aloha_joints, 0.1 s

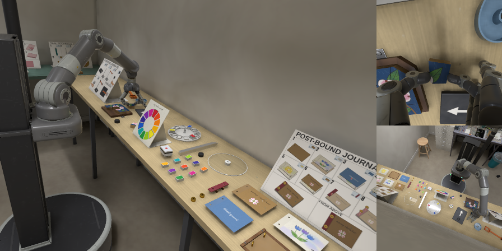R joints -50 49 -14 75 -6 65 20, 564 438 24, 2 0 -100, 100 -6 2, 35, tips 0 -31 159, 30 100 175, 0 27 161, -30 101 175. Torso joints 657. Base. Camera 49 -1183 625, 49 77 -40, 86 -49 12
[-0.869, 0.863, -0.242, 1.318, -0.101, 1.141, 0.341, 0.23, 0.000, -0.031, 0.159, 0.030, 0.100, 0.175, 0.000, 0.027, 0.161, -0.030, 0.101, 0.175, 0.657, 0.000, 0.000, 0.000]

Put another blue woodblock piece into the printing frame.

[-0.871, 0.847, -0.245, 1.315, -0.112, 1.162, 0.336, 0.13, 0.000, -0.019, 0.153, 0.030, 0.100, 0.174, 0.000, 0.009, 0.151, -0.030, 0.108, 0.170, 0.657, 0.000, 0.000, 0.000]
